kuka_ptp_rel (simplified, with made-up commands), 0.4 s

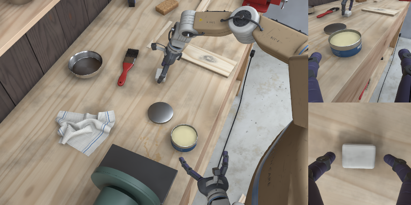R joints 87 33 -121 40 -44 22 -173, 577 -432 33, 32 9 -94, 26 -97 -1, 82, tips 0 -50 146, 0 49 147. L joints -10 9 -51 111 -5 -23 88, 274 -104 68, 52 -81 -26, -84 -54 0, 126, tips 0 74 146, 0 -74 147. Torso joints 586. Camera 189 398 1019, 28 -54 -79, -90 -43 -3

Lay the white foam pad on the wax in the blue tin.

R: PTP_REL {A1 -0.89, A2 -0.85, A3 -0.37, A4 -1.71, A5 0.69, A6 0.80, A7 -0.01}
R: GRIP(79.4)
R: SET_thumb({thumb_x 0.0, thumb_y 3.6, thumb_z 0.0})
R: SET_index({index_x 0.0, index_y -3.2, index_z 0.0})
